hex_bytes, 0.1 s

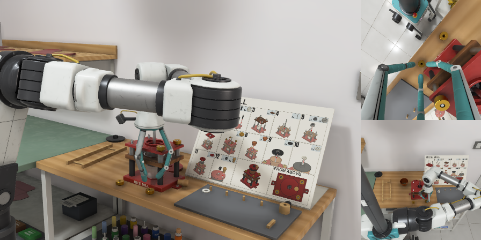R -81 411 1058, 0 100 0, 44 0 90, 36, tips 0 -25 199, 21 12 200, -21 12 199. Base. Camera 471, 1 22 97, 100 -2 0

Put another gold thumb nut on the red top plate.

8007FA82F800800800CB1800800800800800800800800800800800800
